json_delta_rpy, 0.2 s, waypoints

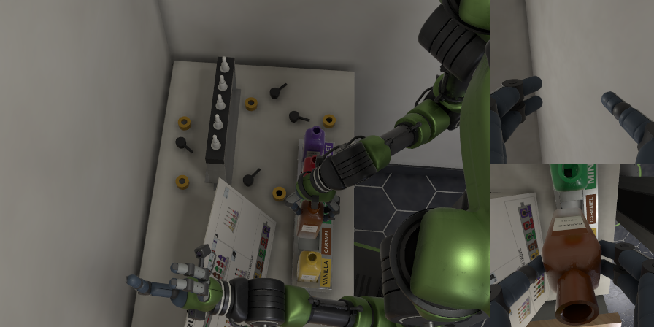R 258 -13 251, -5 13 -99, -98 -19 3, 49, tips 0 -33 144, 12 33 147, -12 33 146. L 461 323 692, 45 12 88, 85 23 -47, 63, tips 0 41 146, 12 -40 147, -12 -40 146. Base. Camera 263 470 1548, 13 -39 -91, -96 -29 -1

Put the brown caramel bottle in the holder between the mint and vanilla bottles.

{"right": {"position": {"x": -11.3, "y": 2.9, "z": -64.0}, "rotation": {"roll": 0.3, "pitch": 0.3, "yaw": 1.1}, "grip": 0.27, "thumb": {"thumb_x": 0.0, "thumb_y": 26.5, "thumb_z": -8.4}, "index": {"index_x": 0.0, "index_y": -22.0, "index_z": -5.4}, "middle": {"middle_x": 0.0, "middle_y": -20.8, "middle_z": -4.9}}, "left": {"position": {"x": 0.1, "y": 0.3, "z": -0.1}, "grip": 0.51, "thumb": {"thumb_x": 0.0, "thumb_y": -1.0, "thumb_z": -0.9}, "index": {"index_x": 0.0, "index_y": 0.2, "index_z": 0.0}, "middle": {"middle_x": 0.0, "middle_y": 0.3, "middle_z": 0.0}}, "base": {"forward": 0.1, "left": 0.0, "turn_left": 0.0}}
